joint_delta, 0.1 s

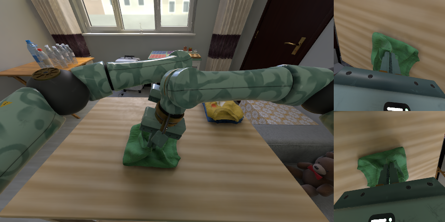R joints 119 20 -92 112 123 -78 114, 447 46 122, 0 38 -93, 0 93 38, 5. L joints 118 0 -95 66 147 -143 -60, 582 43 122, 0 38 -92, 1 -92 -38, 4. Torso joints 162. Base. Head 0 39. Camera 237 0 423, 78 0 -63, 0 -100 0

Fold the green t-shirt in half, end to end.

R461552501540454532478499 L481454486459479498500499 B500500500
